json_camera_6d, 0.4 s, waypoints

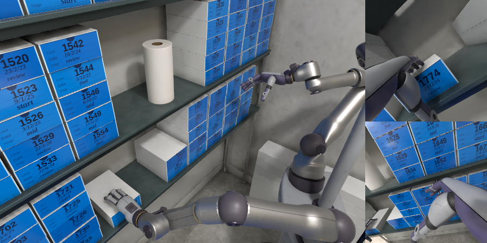R 325 -137 1153, -71 70 3, -51 -55 66, 106, tips 16 -12 136, 28 115 137, 6 116 138, -18 116 134. L -249 373 1066, -42 47 78, 63 77 -12, 106, tips 17 32 124, 31 -134 124, 5 -135 125, -20 -135 121. Camera 938, -2 -82 -57
{"right": {"position": [0.325, -0.137, 1.153], "rotation": [-0.481, -0.454, -0.749, -0.512, -0.548, 0.661], "gripper": 0.106, "thumb": [0.016, -0.012, 0.136], "index": [0.028, 0.115, 0.137], "middle": [0.006, 0.116, 0.138], "ring": [-0.018, 0.116, 0.134]}, "left": {"position": [-0.249, 0.373, 1.066], "rotation": [0.652, -0.440, 0.617, 0.630, 0.768, -0.119], "gripper": 0.106, "thumb": [0.017, 0.032, 0.124], "index": [0.031, -0.134, 0.124], "middle": [0.005, -0.135, 0.125], "ring": [-0.020, -0.135, 0.121]}}

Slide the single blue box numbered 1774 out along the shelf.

{"right": {"position": [0.325, -0.137, 1.153], "rotation": [-0.482, -0.455, -0.749, -0.512, -0.547, 0.662], "gripper": 0.106, "thumb": [0.016, -0.012, 0.136], "index": [0.028, 0.115, 0.137], "middle": [0.006, 0.116, 0.138], "ring": [-0.018, 0.116, 0.134]}, "left": {"position": [-0.250, 0.383, 1.072], "rotation": [0.650, -0.439, 0.620, 0.630, 0.768, -0.116], "gripper": 0.106, "thumb": [0.017, 0.033, 0.123], "index": [0.030, -0.133, 0.125], "middle": [0.005, -0.134, 0.125], "ring": [-0.020, -0.135, 0.121]}}
